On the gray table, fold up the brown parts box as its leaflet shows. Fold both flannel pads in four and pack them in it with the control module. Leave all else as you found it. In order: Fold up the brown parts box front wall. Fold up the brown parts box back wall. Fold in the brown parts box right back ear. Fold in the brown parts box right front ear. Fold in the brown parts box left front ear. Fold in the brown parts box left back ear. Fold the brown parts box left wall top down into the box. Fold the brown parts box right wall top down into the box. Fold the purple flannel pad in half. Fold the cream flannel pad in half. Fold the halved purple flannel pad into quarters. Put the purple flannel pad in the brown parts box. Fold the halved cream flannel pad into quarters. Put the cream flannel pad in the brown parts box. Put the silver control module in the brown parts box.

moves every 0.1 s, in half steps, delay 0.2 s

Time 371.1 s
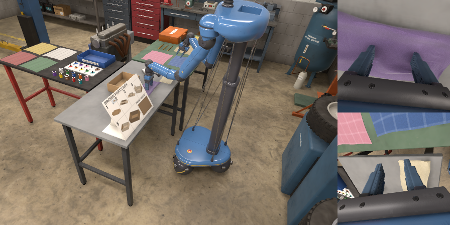C539 R542734776461591517583542463041e610720713 L474772680500600500464500407074e538710633

R498500501 L502506499
L502506499500500500495
hold
hold
hold
L502506499499500498495
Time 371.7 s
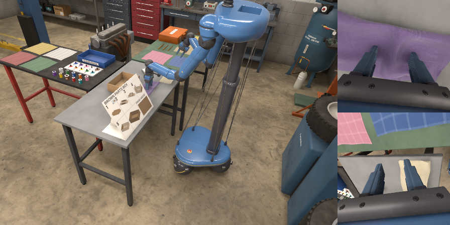C539 R542734776461591517583542463041e610720713 L474772681500600500464500407064e539710633

hold
hold
hold
L502506499500500500494
hold
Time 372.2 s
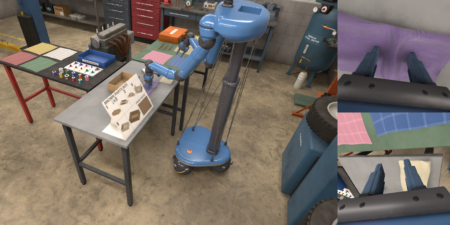C539 R542734776461591517583542463041e610720713 L474772681500600500464500407059e538710633

hold
hold
L501506497500500500495
hold
hold
hold
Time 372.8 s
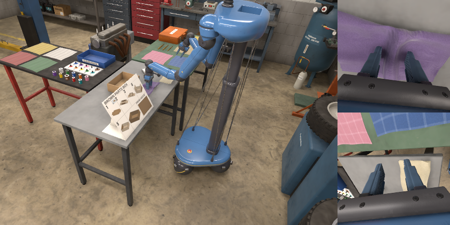C539 R542734776461591517583542463041e610720713 L474772681500600500464500407049e539710633

L501506497499500498495
hold
hold
hold
L502506499500500500495
hold
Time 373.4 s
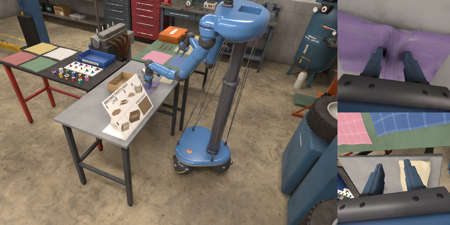C539 R542734776461591517583542463041e610720713 L474772681500600500464500407044e538710633

hold
hold
L502506499499500498495
hold
hold
